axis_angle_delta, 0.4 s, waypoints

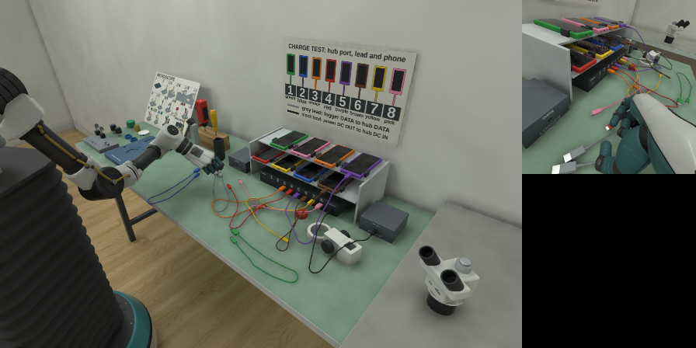R 475 -495 814, 40 -22 -89, -35 -94 8, 13, tips 18 27 106, 17 67 108, 6 43 74, -10 40 66, -21 39 60. Base. Camera -517 -938 1442, 82 22 -52, 23 -97 -4

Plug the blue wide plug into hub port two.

position: 2.9 11.9 -2.1; rotation: 0.65 -0.12 0.75 6.3; gripper: 1.4; thumb: 0.0 0.0 0.0; index: 0.0 0.0 0.0; middle: 0.0 0.1 0.0; ring: 0.0 0.0 -0.1; little: 0.0 0.0 0.0
base: 0.0 0.0 0.0
